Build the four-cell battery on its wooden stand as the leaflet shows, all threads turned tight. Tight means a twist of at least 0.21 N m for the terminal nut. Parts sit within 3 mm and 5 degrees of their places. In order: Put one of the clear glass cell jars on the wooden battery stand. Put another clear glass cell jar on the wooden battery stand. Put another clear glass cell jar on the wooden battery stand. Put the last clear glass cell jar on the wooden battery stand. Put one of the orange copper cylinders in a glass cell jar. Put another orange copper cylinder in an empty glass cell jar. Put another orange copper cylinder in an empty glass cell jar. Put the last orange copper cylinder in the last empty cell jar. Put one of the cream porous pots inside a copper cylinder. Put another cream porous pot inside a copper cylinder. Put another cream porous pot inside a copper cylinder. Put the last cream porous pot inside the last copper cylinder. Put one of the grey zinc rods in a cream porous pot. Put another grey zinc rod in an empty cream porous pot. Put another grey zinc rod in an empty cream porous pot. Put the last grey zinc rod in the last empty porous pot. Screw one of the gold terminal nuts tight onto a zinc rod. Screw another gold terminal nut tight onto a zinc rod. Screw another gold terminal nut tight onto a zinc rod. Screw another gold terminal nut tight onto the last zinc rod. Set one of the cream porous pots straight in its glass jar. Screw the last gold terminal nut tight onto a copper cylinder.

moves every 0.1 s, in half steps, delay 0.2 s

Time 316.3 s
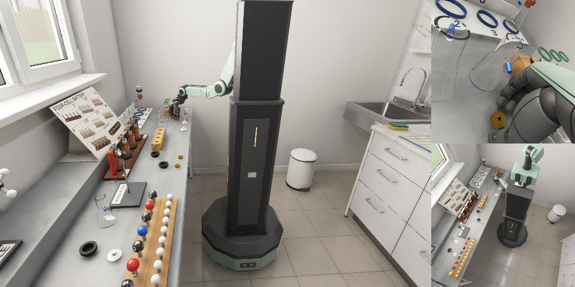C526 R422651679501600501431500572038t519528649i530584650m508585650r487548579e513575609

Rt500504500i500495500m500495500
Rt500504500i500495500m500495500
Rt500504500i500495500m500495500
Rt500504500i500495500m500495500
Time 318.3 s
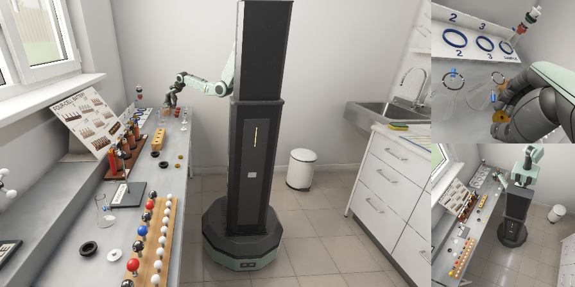C526 R418623671501600501425500566018t520537648i531574649m508575650r487550568e514577606

R447476409499472501500
R448480408499472501500
R448482408500470500500
R445480408499470501500
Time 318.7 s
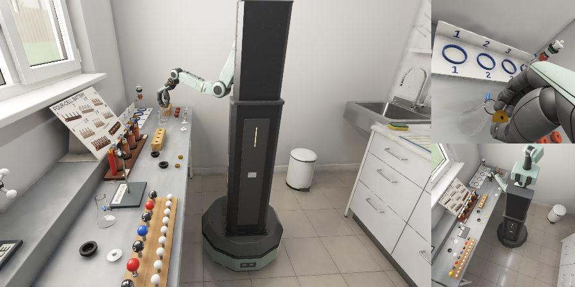C526 R406618651501600501413500549018t520537648i531574649m508575650r487552568e510576601

R447480409497472500500
R447482409497472500500
R447482409499472501500
R448482408499472501500
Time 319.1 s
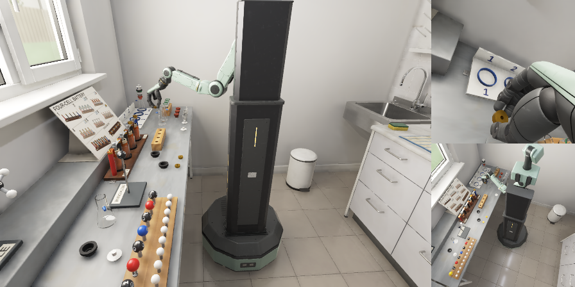C526 R394613631501600501404500528018t520537648i531574649m508575650r487552568e503574598

R448480408499470501500
R448482411500472500500
R452482421500474500500
R461486432499478501500
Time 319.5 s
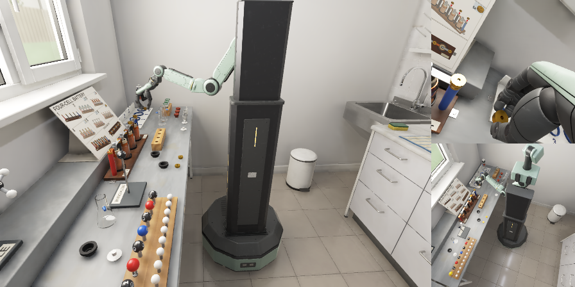C526 R383609610500600502400500506018t520537648i531574649m508575650r487552568e495569594

R473490453499486501500
R485492473499492501500
R494496489
hold
